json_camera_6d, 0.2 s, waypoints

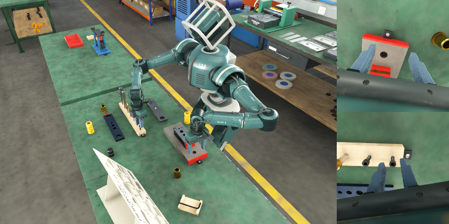R -170 72 1568, 4 80 60, 67 42 -61, 29. L 143 189 1341, 4 80 60, -89 30 -35, 66. Base. Camera 1067, -4 -79 -61
{"right": {"position": [-0.170, 0.072, 1.568], "rotation": [0.740, -0.432, 0.516, 0.671, 0.424, -0.608], "gripper": 0.029}, "left": {"position": [0.143, 0.189, 1.341], "rotation": [0.456, 0.524, -0.719, -0.889, 0.301, -0.345], "gripper": 0.066}, "base": [0.000, 0.000, 0.000]}

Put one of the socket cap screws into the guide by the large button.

{"right": {"position": [-0.170, 0.077, 1.572], "rotation": [0.741, -0.431, 0.516, 0.671, 0.424, -0.609], "gripper": 0.000}, "left": {"position": [0.143, 0.189, 1.341], "rotation": [0.457, 0.524, -0.719, -0.889, 0.301, -0.345], "gripper": 0.066}, "base": [0.000, 0.000, 0.000]}
